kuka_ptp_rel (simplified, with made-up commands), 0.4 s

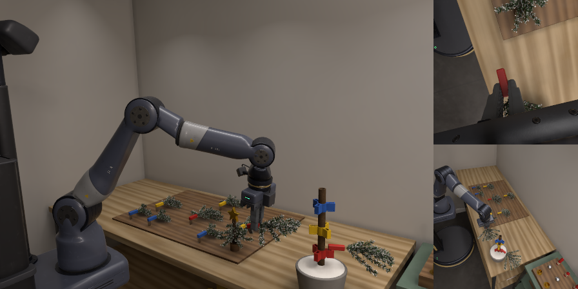R joints 59 44 59 8 82 30, 360 -442 164, 7 15 -99, 100 -1 7, 11. Torso joints 507. Base. Camera -486 -1009 590, 76 63 -18, 64 -77 -4

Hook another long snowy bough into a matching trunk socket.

PTP_REL {A1 7.22, A2 -1.25, A3 -3.46, A4 3.59, A5 1.47, A6 16.61}
GRIP(0.0)
